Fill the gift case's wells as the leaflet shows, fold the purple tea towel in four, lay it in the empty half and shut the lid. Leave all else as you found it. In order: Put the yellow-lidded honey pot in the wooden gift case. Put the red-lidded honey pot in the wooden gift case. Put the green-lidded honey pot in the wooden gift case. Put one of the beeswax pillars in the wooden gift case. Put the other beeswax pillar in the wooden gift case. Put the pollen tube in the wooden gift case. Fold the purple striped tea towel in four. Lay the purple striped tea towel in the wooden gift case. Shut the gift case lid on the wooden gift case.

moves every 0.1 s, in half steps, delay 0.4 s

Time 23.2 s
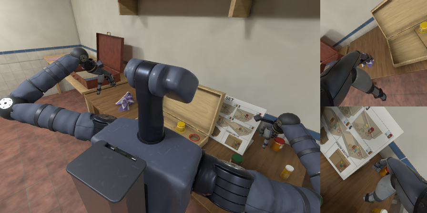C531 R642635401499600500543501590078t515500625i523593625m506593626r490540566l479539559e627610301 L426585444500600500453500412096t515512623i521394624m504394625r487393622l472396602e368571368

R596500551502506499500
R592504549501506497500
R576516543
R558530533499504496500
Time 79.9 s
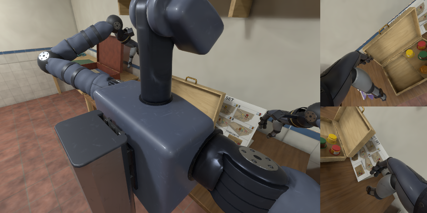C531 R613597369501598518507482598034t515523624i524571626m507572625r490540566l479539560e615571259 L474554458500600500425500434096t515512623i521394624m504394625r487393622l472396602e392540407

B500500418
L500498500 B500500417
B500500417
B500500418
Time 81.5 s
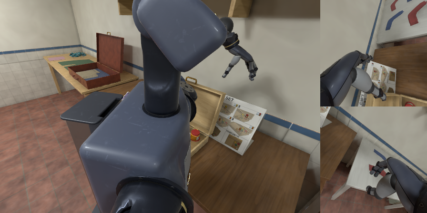C531 R600597248515598509585482550034t515523624i524571626m507572625r490540566l479539560e511571183 L591554413500600500403500523096t515512623i521394624m504394625r487393622l472396602e503540451

B500500472
R501500502 B500500478
R501500502500498500500 L498500501 B500500484
R501500502 L499500503 B500500491
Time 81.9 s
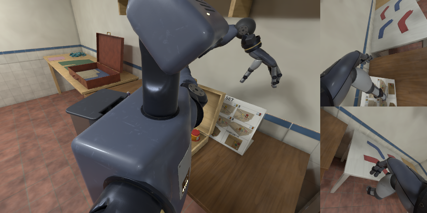C531 R588597233516598507591482537034t515523624i524571626m507572625r490540566l479539560e490571181 L604554397500600500407500538096t515512623i521394624m504394625r487393622l472396602e522540447

L499500503 B499500497
B495500500
B488500501
B481500501
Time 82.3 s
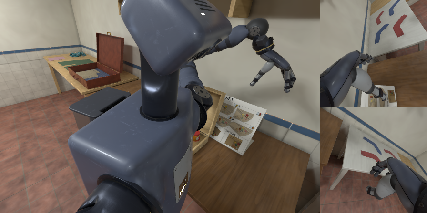C531 R581597226517598506593482531034t515523624i524571626m507572625r490540566l479539560e480571182 L609554389500600500410500544096t515512623i521394624m504394625r487393622l472396602e531540444

R495496503 B475500500
B468500500
B462500500
B457500500
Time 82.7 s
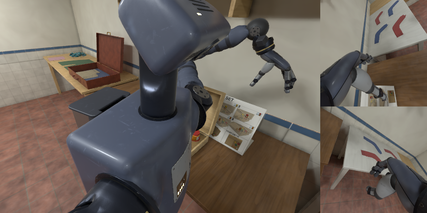C531 R579597226516598506594483531034t515523624i524571626m507572625r490540566l479539560e477571183 L608554389500600500410500545096t515512623i521394624m504394625r487393622l472396602e529540445

B451500499
B446500499
B442500500
B439500500
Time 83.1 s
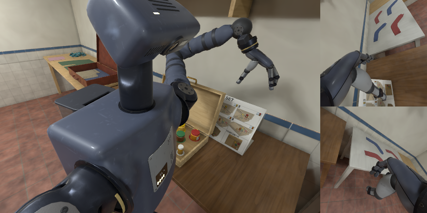C531 R567597233517598506594482531034t515523624i524571626m507572625r490540566l479539560e465571189 L595554396500600500410500545096t515512623i521394624m504394625r487393622l472396602e517540452

B436500500
B433500500
B431500499
B429500499
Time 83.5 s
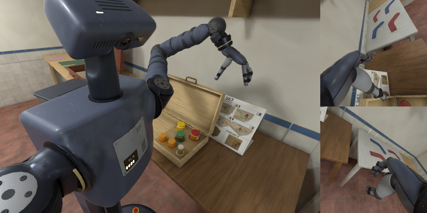C531 R545597243517598506594482531034t515523624i524571626m507572625r490540566l479539560e444571199 L574554406500600500411500545096t515512623i521394624m504394625r487393622l472396602e496540462

B429500500
B429500500
B430500500
B432500499
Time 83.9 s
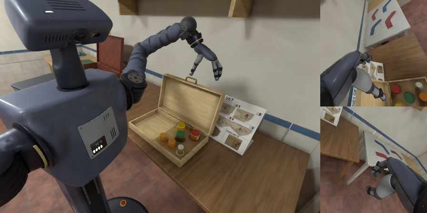C531 R519597257517598506594482531034t515523624i524571626m507572625r490540566l479539560e417571213 L547554419500600500411500545096t515512623i521394624m504394625r487393622l472396602e469540475

B434500499
B437500500
B440500500
B444500500
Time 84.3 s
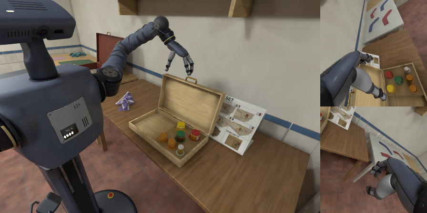C531 R490597271517598506594482531034t515523624i524571626m507572625r490540566l479539560e389571227 L519554434500600500411500545096t515512623i521394624m504394625r487393622l472396602e441540489

B449500500
B454500500
B459500499
B465500499
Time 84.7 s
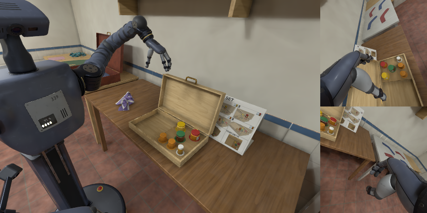C531 R464597283517598506594482530034t515523624i524571626m507572625r490540566l479539560e363571240 L493554446500600500411500545096t515512623i521394624m504394625r487393622l472396602e416540502

B471500500
B478500500
B485500500
B491500500
